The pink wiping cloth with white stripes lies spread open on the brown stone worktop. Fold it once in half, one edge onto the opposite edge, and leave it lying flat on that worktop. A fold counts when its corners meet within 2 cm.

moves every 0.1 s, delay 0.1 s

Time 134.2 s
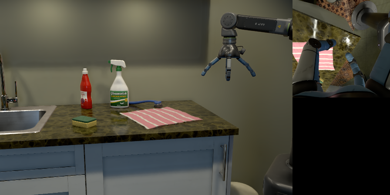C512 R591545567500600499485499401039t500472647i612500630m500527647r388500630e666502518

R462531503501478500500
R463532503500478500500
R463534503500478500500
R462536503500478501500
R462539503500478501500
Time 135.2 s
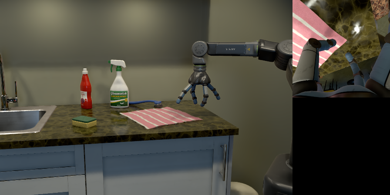C512 R562574569500600499542499409039t500472647i612500630m500527647r388500630e648516537

hold
R498504500
R499500500500500500500
hold
hold
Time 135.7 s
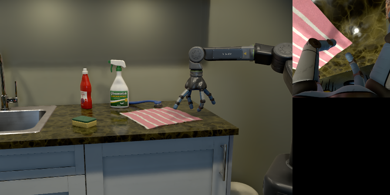C512 R559579570500600500547500412039t500472647i612500630m500527647r388500630e645519540

R500501500
R501506500500499500500
R501513500
R501518500500498500500
R501520500500498500500
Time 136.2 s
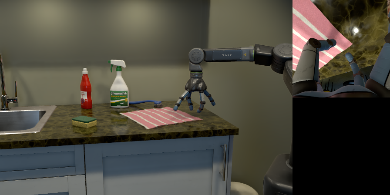C512 R559582570500600500547500412039t500472647i612500630m500527647r388500630e645520540

R501519500500498500500
R501517500
R501514500
R500510500
R500506500
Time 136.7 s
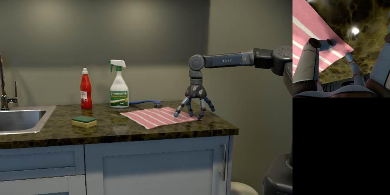C512 R559589570500600500549500413039t500472647i612500630m500527647r388500630e646522542

hold
hold
Rt500510500m500491501
Rt500520497m500486497
Rt500522494m500483494
